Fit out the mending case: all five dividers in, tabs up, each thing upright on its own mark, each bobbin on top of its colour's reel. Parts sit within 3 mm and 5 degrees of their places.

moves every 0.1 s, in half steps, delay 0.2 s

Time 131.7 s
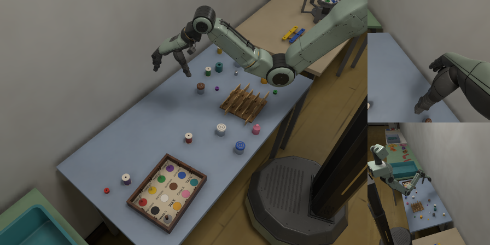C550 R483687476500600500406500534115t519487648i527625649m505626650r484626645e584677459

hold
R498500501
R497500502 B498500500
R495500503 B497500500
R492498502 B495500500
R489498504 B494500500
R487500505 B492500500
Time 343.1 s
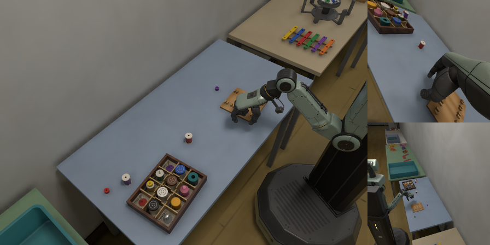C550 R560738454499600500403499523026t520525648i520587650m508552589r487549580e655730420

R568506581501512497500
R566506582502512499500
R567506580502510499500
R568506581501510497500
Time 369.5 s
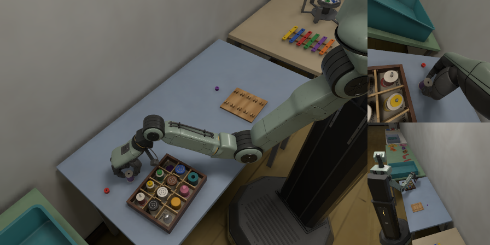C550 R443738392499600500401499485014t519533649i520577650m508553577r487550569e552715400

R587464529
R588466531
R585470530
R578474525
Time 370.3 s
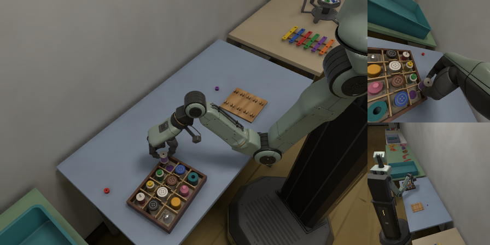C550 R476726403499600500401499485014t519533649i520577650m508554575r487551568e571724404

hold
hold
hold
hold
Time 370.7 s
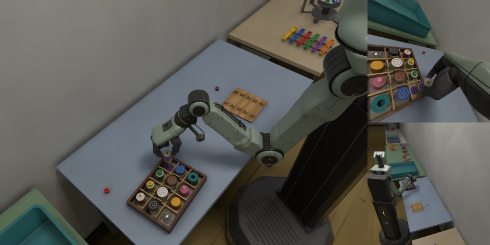C550 R477727403500600500401500485014t519533649i520577650m508554575r487551568e572724404

R500506500
R500510500
R500510500
R500508500
R500506500
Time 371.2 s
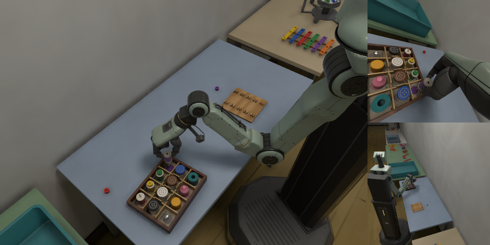C550 R477728403500600500401500485014t519533649i520577650m508554575r487551568e573725404

R500504500
hold
hold
hold
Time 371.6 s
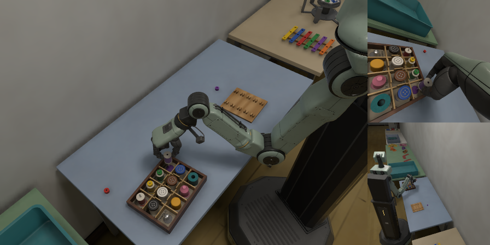C550 R477729403500600500401500485014t519533649i520577650m508554575r487551568e573725404

R500514500
R500530500
R502540499
R502542499
R500540500
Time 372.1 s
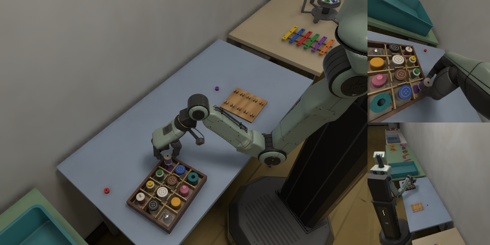C550 R477735403500600500401500485014t519533649i520577650m508554575r487551568e577726403

R500534500
R500524500
R500512500
R500506500
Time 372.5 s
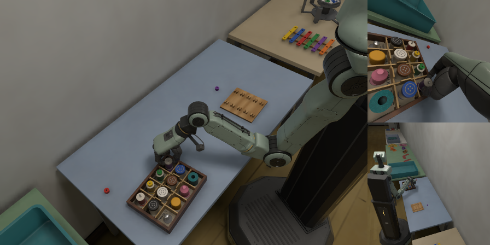C550 R477742403500600500401500485014t519533649i520577650m508554575r487551568e581727403

R502504499
hold
R500500500
hold
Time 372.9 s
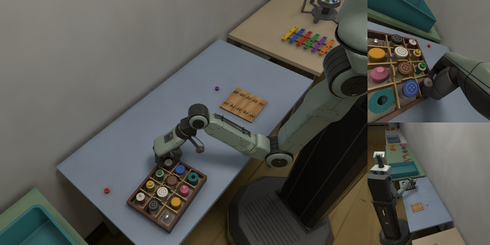C550 R477743403500600500401500485014t519533649i520577650m508554575r487551568e581727403

hold
Rt501505499i500495499
Rt500499500i500499500
Ri500501500
hold
Rt500499500i500501500
Ri500501500
R500490500t500495500i499505500m500500501r500500501
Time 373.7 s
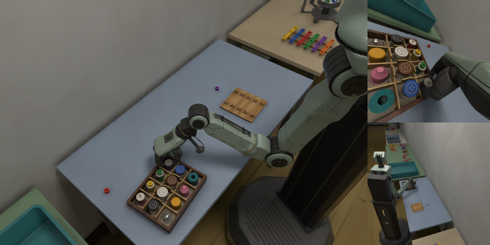C550 R477743403500600500401500485017t519531649i520579651m508554575r487551568e581727403

R500478500i499506499m500500502r500498505
R500466500m500498508r500499506
R497458499t501500500m500500507r500499507
R491444496m500500507r500499507
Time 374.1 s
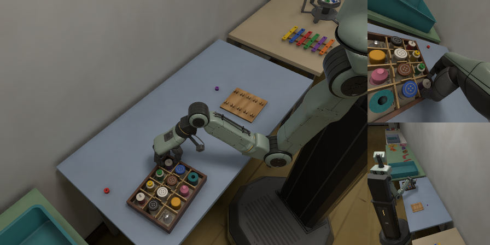C550 R477738403499600500401500485024t519526649i520585650m508553580r487549573e579727403

R479436491500502500500i500499500m500500503
R448460481500504500500m500500503
R422496470500504500500m500500503r500500501
R412516464500506500500
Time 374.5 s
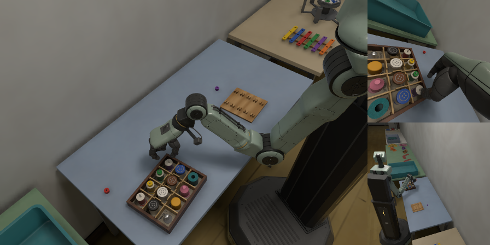C550 R471728401499600500401499486023t520527649i520585650m508553585r487548579e569723403

R412522464500506500500m500500503
R413522466500506500500
R413522466499506503500m500500502
R410524465499506503500
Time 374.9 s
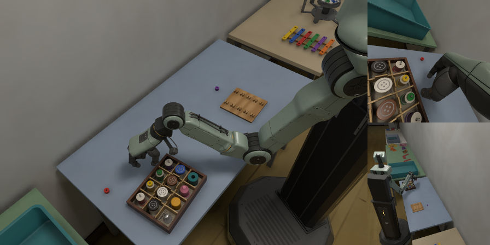C550 R452732393501600500400501491023t520527649i520585650m508553588r487548579e556717400

R410526465501506502500
R412524464501506502500
R414524465500506504500
R422526470
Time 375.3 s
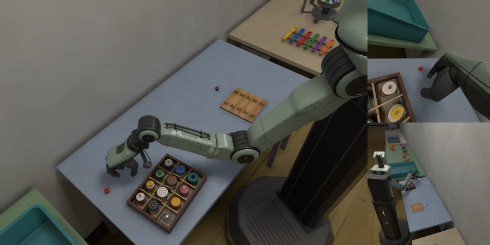C550 R432737386502600500400502495023t520527649i520585650m508553589r487548579e542708396

R434532475499504503500
R459534484
R482532492
R495518498
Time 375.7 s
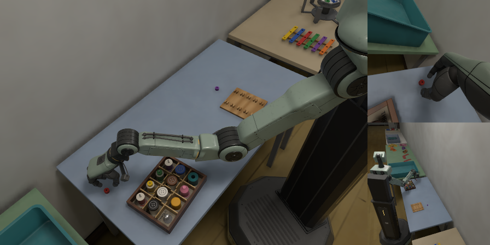C550 R419744380501600500400501498023t520527649i520585650m508553589r487548579e533699393

hold
R500502500
hold
hold
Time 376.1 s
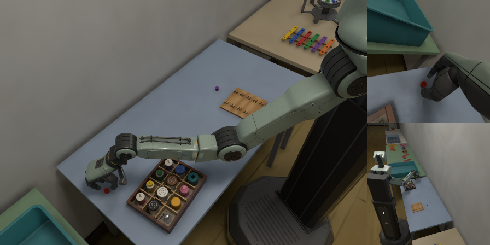C550 R418746380500600500400500498023t520527649i520585650m508553589r487548579e533699393

hold
R500514500t500502500
R498526501500502500500t500505500i501496500
R498526501
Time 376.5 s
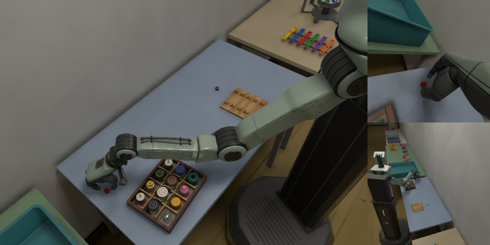C550 R418748380500600500400500498022t520528649i520585650m508553589r487548579e533699393

R499516498t499505500i500496500
R502508499t500504500i500496500
Rt500504500i500496500
Rt500504500i500496500
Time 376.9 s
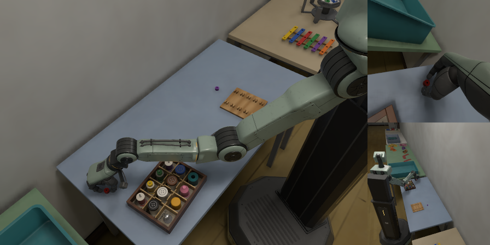C550 R417751380500600500400500499014t520534649i520580650m508553589r487548579e533699393

Rt500504500i500496500
Rt500504500i501496500
Rt500505500i501495500
R500500500t500505500i501495500
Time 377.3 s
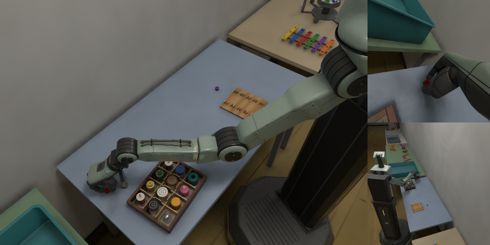C550 R417751380500600500400500499008t520538649i521577650m508553589r487548579e533699393

R505486497t500501500i500499500
R513470495t500504499i500496499
R531456490t501508497i501492497m500500496r500500497
R550452484500498500500t501510497i501490497r500500496
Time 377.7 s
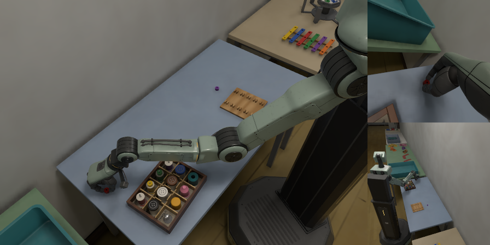C550 R419748379500600500400500499006t519539649i521575650m508553589r487548579e534700393

R565454478
R577460474t501510497i501490497m500500496r500500497
R582466471r500500497
R582470471m500500496r500500497
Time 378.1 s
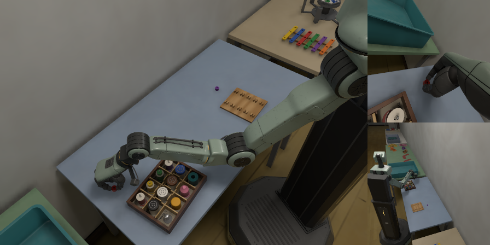C550 R432738375499600500400499498004t519540649i521574650m508553585r487548575e544709391

R575476474m500500496r500501497
R565482478501498497500r500501497
R549492485m500500497r500501497
R533502489m500500497r500501497
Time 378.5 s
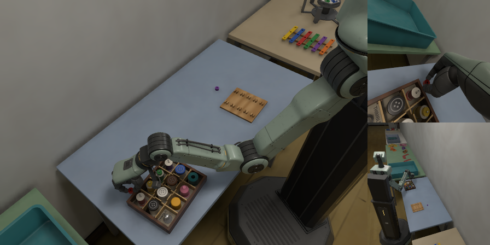C550 R449732369499600500400499498004t519541648i521574650m508553580r487549571e554716389

R515506494
R503502498t502510497m500501497r500501498
R500500500499500498500
hold
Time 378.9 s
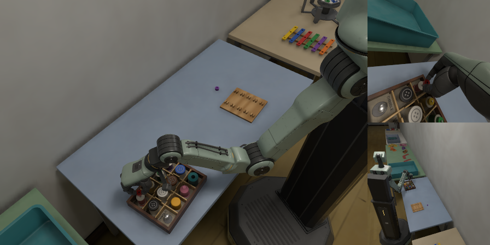C550 R453733368500600500400500497004t519541648i521574650m508554576r487551568e557717389

hold
R499504498
R501510497
R501510497
